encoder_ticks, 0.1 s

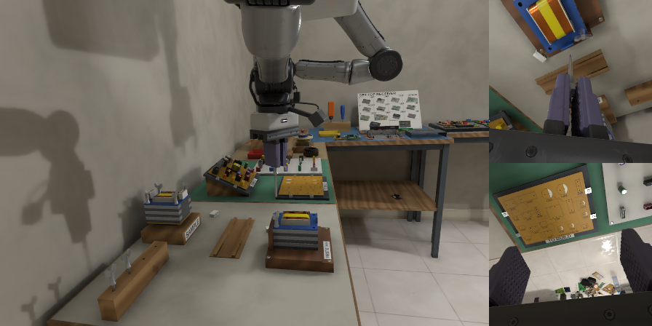R joints -42 9 1 139 7 -97 6, 143 -260 253, 0 0 -100, 1 -100 0, 94. L joints -12 60 -68 136 6 -76 45, 80 247 220, 2 1 -100, 54 84 2, 7. Torso joints 656. Base. Camera -59 857 379, 32 -92 -25, -95 -31 -7
1573,2145,2057,3631,2127,945,2113,94,1910,2733,1270,3596,2112,1186,2560,7,656,0,0,2048

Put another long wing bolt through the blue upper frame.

1573,2145,2057,3630,2128,946,2112,94,1840,2673,1240,3590,2005,1147,2691,0,656,0,0,2048
